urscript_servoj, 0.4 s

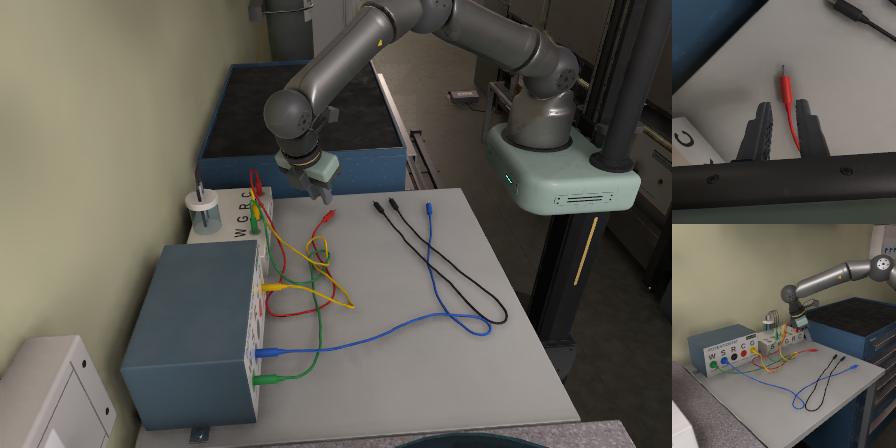R joints -15 57 30 62 146 -91 -7, 578 250 70, -21 -35 -91, -79 60 -5, 20. Torso joints 534. Camera 589 1093 587, -4 -82 -57, -100 7 -3
servoj([-0.2551, 1.0011, 0.5307, 1.0773, 2.5491, -1.5814, -0.1283])
rq_move(208)
set_torso([0.534])

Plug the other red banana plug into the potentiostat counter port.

servoj([-0.2781, 1.0747, 0.5271, 0.9879, 2.5418, -1.6651, -0.1998])
